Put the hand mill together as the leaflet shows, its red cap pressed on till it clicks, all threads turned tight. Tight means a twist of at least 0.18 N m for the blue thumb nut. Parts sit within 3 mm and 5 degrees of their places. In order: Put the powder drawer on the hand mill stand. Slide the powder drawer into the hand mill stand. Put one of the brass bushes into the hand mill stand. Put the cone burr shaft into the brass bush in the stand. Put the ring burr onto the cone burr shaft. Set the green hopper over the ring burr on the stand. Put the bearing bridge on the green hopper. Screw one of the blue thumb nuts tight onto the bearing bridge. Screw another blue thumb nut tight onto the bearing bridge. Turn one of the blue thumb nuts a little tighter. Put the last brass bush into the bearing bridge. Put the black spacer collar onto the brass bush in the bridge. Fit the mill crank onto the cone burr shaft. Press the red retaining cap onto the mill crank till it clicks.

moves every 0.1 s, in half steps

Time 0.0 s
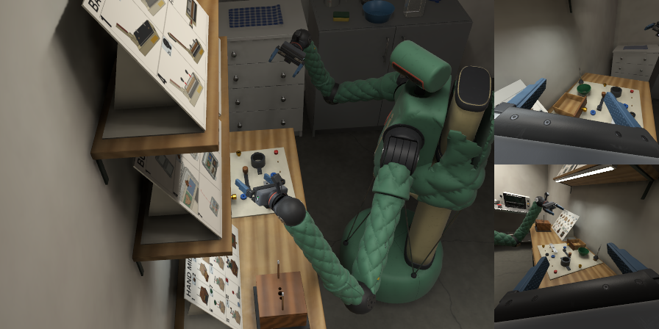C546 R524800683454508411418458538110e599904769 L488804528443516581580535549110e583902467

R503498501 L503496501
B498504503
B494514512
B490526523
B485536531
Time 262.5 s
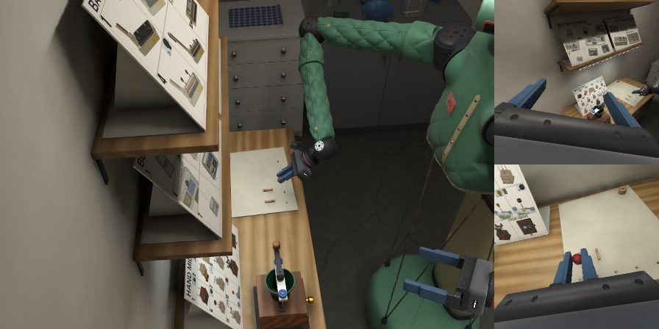C546 R513840557423564494492499600017e555752675 L568704375413516547550535579110e680803363

R509470398498494501500e445506413
R508470401500492500500e449502413
R508470401500492500500e452502410
R508468399500492500500e454500403
R508468399498492501500e459498406
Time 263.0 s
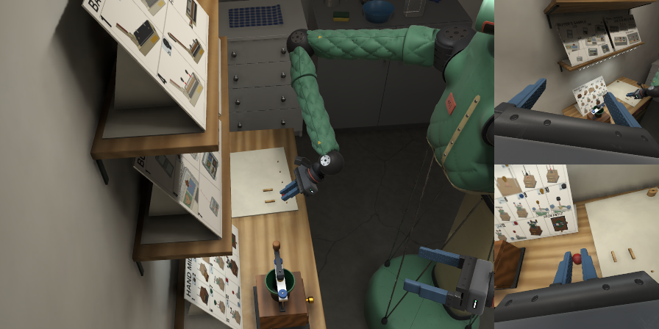C546 R515832528424564489486500599017e542753652 L568704376413516547550535579110e680803363

R506470401498494501500
R506470401500494500500
R508470401500492500500
R506470400498492501500
R505470398498492501500
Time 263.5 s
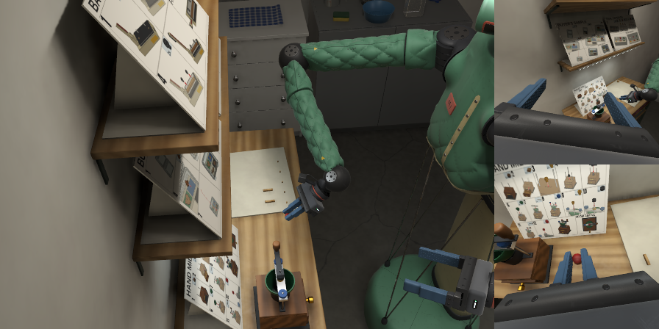C546 R517825500424564484479500598017e534752627 L568704376413516547550535579110e680802363

R503472398499492503500e480492399
R503470398499492503500
R503472398500492500500
R500472401500494500500
R497470398499492503500
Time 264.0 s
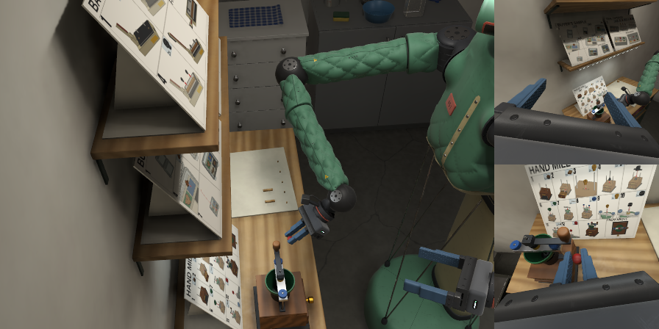C546 R517818472425563479473500596017e530750602 L568704375413516547550535579110e680802363

R495474399499492503500
R492476402498492501500
R488480418498494501500
R486486437499496503500
R492490469
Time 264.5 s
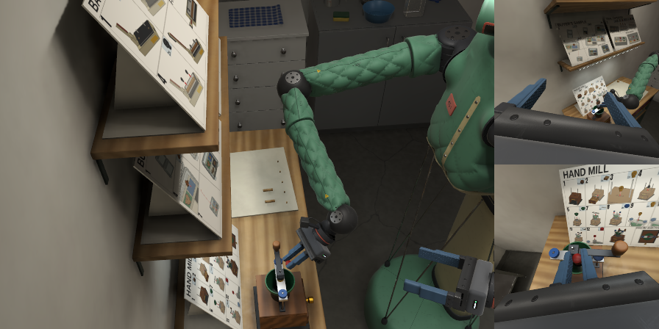C546 R513813447426562475467500595017e531749582 L568704375413516547550535579110e680802363

hold
hold
hold
hold
hold
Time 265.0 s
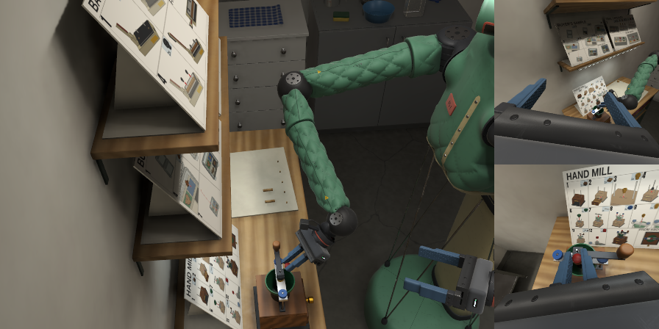C546 R513813446426562474467500594017e531749581 L568704376413516547550535579110e680802363

hold
hold
hold
hold
hold
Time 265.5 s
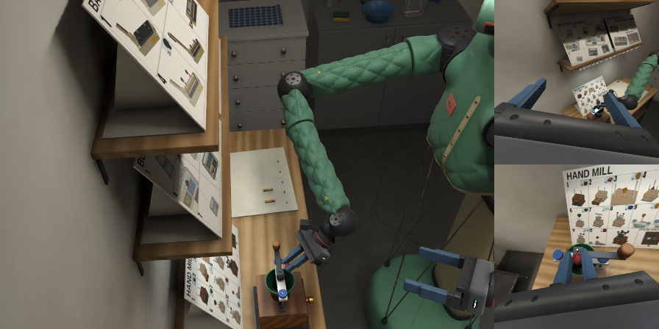C546 R513813446426562474467500594017e531749581 L568704376413516547550535579110e680802363

R482498495
R463498491
R470500493
R489500497
hold
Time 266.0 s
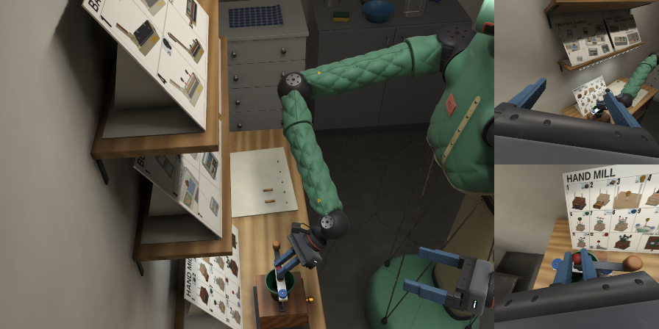C546 R507813444426562474467500594017e531749580 L568704375413516547550535579110e680802363

R503498503
R503500503
R503502503
R501502502
R501502502
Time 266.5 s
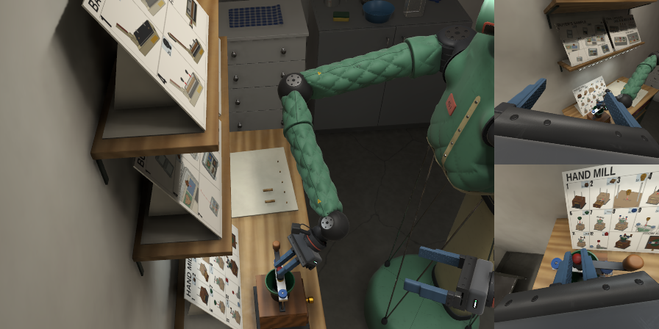C546 R507815444426562474467500594017e531750580 L568704376413516547550535579110e680802363

hold
hold
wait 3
R503494503
hold
R503496503
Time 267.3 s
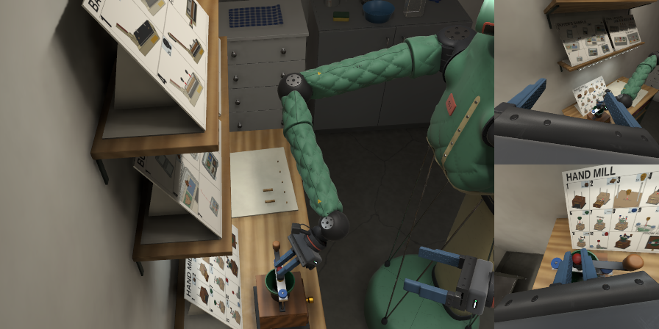C546 R507814444426562474467500594017e531750580 L568704376413516547550535579110e680802363

hold
hold
R503500501
R503502501
R503504501
R503504501
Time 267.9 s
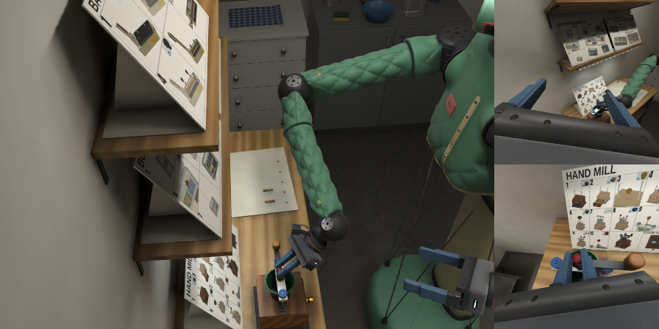C546 R507815444426562474467500594017e531750580 L568704376413516547550535579110e680802363

R503506501
R503508503
R503508503
hold
hold
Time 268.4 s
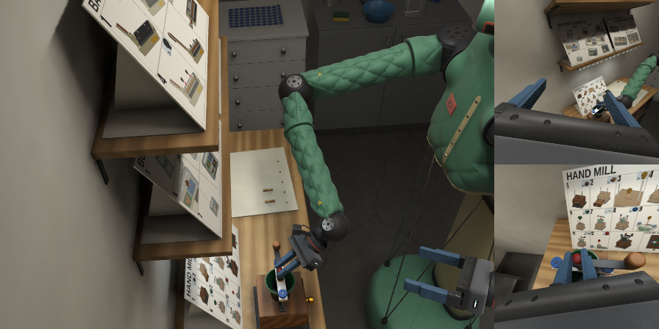C546 R507816444425561474467500594017e531751580 L569704376413516547550535579110e680802363

hold
R503502501
R503494501
R502490499
R504486499
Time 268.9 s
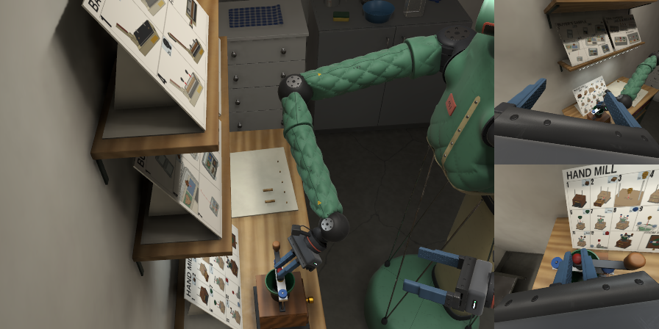C546 R507815443426562474467500594017e531750580 L568704375413516547550535579110e680802363

R504486501
hold
hold
hold
hold
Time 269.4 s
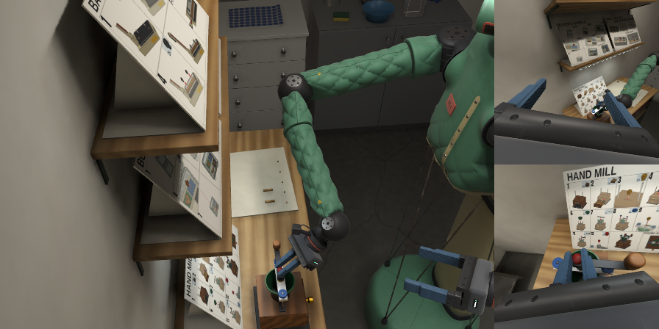C546 R507814443426562474467500594017e531750580 L568704376413516547550535579110e680802363

R503500503
R504504505
R501504504
R501500504500500500523
hold
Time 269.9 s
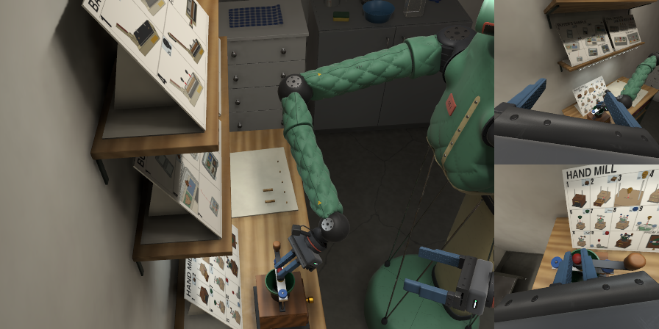C546 R507816444426562474467500594017e531750580 L568704376413516547550535579110e680802363

hold
hold
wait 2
R505496503
R520486508
R536476514e499488496
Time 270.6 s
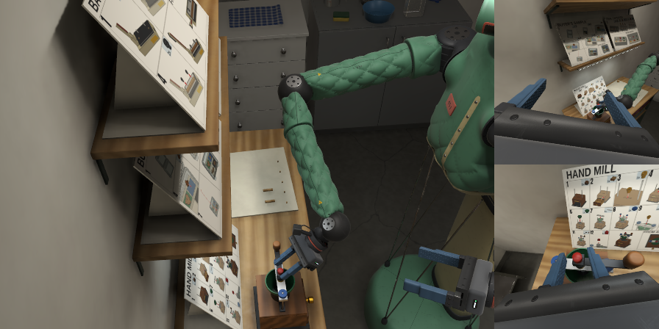C546 R509815444426562474467500594040e531750580 L568704376413516547550535579110e680802363

R555464520
R569454526
R577448530
R577446530
R562454524
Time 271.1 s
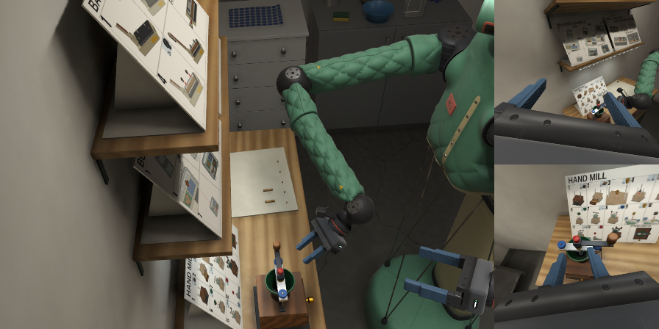C546 R527803450426562474467500594040e530744583 L569704376413516547550535579110e680802363

R543468516
R521482508
R508492504
hold
hold
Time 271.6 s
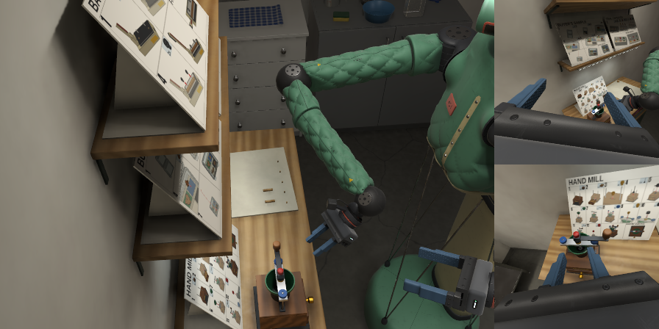C546 R532799452426562474467500594040e530742583 L568704375413516547550535579110e680802363

hold
hold
hold
hold
hold
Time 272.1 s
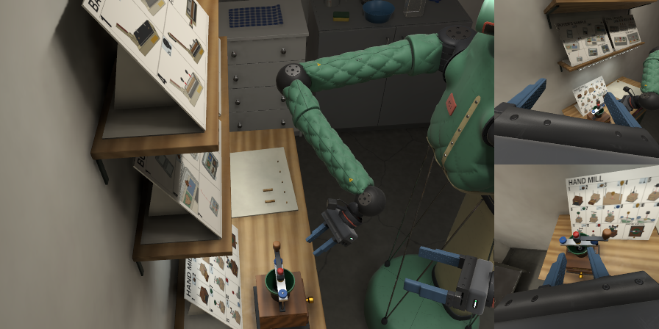C546 R532799452426562474467500594040e530742583 L568704376413516547550535579110e680802363

hold
hold
hold
hold
hold
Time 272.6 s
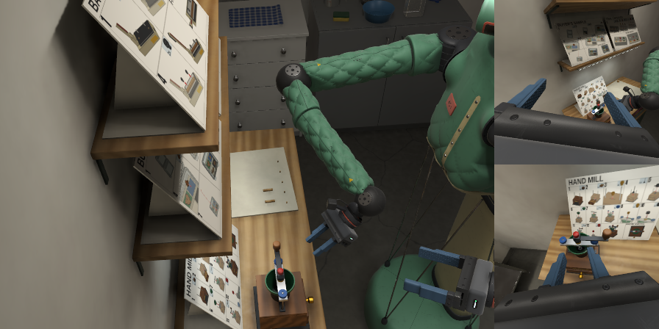C546 R532799452426562474467500594040e530742583 L568704376413516547550535579110e680802363

done
